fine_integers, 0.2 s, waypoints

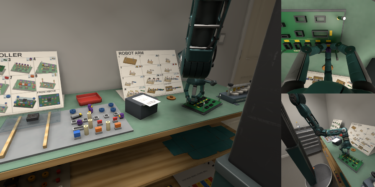R 381 -308 40, 0 0 -100, 28 96 0, 12, tips 0 -13 152, 13 8 151, -13 7 152. Base. Camera -167 290 365, 83 -43 -36, -45 -89 3
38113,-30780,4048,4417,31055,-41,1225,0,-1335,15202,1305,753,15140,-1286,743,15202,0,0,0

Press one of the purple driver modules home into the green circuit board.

38122,-30780,2980,4261,31095,73,0,0,-615,14891,206,154,14628,-287,143,14602,7,0,-1
